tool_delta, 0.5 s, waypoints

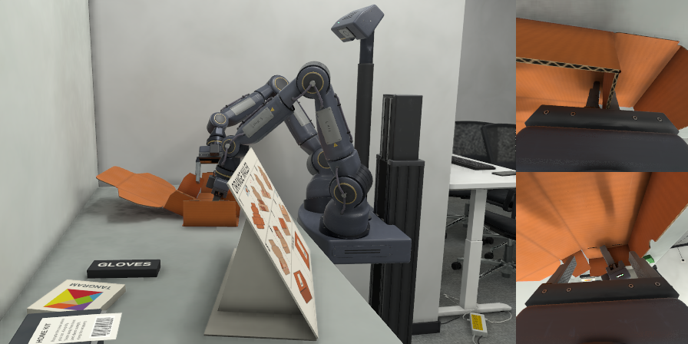R -144 321 1542, 0 77 -63, 100 -3 -3, 100. L -143 404 1422, -33 94 -1, 3 0 -100, 9. Base. Camera 422, 0 19 98, 100 -1 0

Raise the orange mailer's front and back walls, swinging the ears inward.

R511501594500499498500 L486501476500499500540 B500500500
